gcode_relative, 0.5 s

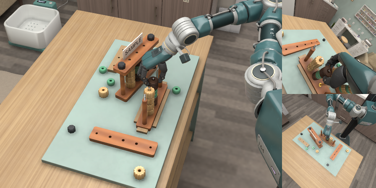R 325 -419 157, 0 0 -100, 100 -9 0, 30, tips 15 22 125, 25 67 126, 6 67 125, -10 42 56, -22 42 51. Base. Camera 553 494 1064, -14 -68 -72, -98 20 0

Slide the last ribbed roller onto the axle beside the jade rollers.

G91 G1 X0.3 Y-0.2 Z-3.2 A0.0 B0.0 C0.0 S16.2
M100 (thumb) -0.5 -12.9 3.2
M100 (index) 1.5 7.8 2.1
M100 (middle) 0.0 3.3 1.3
